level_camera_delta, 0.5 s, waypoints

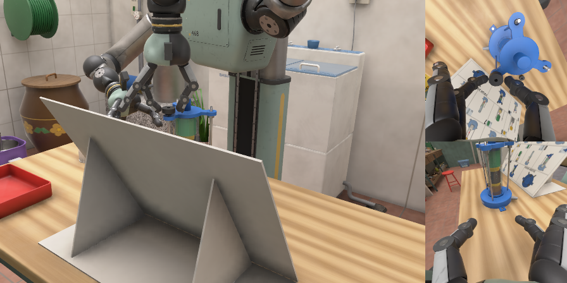R -179 344 1019, 57 35 -74, -79 0 -61, 70, tips 0 -45 145, 23 101 130, 0 43 147, -23 102 129. L -86 227 811, 0 100 0, 99 0 14, 29, tips 0 24 145, 23 -90 139, 0 -22 146, -23 -92 138. Camera 438, 1 35 94, 100 -2 0

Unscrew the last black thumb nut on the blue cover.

R500500500t500500500i500502499m500500500r500500500 L500501500500626500495t500498501i500487489m500504501r500490492
